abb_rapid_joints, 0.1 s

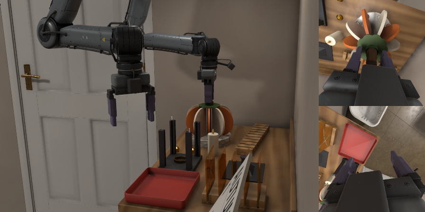R joints -39 -8 13 131 49 -92 -12, 160 -350 1050, 0 0 -100, -78 -62 0, 94. L joints -25 -2 10 113 -57 -87 -129, 258 230 986, 0 0 -100, -6 100 0, 50. Torso joints 716. Base. Camera 542 -1247 1310, -31 92 -23, 95 31 -3
T_ROB_R: MoveAbsJ [-39.1,-7.9,12.7,131.4,49.3,-92.4,-12.5], vmax, fine, tool0;
T_ROB_R: g_MoveTo 94.0;
T_ROB_L: MoveAbsJ [-24.5,-2.0,9.7,113.0,-57.4,-87.2,-128.7], vmax, fine, tool0;
T_ROB_L: g_MoveTo 50.0;
Set_torso [715.7];
Set_base [0.0,0.0,0.0];

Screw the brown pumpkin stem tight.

T_ROB_R: MoveAbsJ [-39.1,-8.0,12.8,131.4,49.3,-92.4,-12.6], vmax, fine, tool0;
T_ROB_L: MoveAbsJ [-26.1,-1.4,7.8,114.0,-48.5,-86.8,-135.6], vmax, fine, tool0;
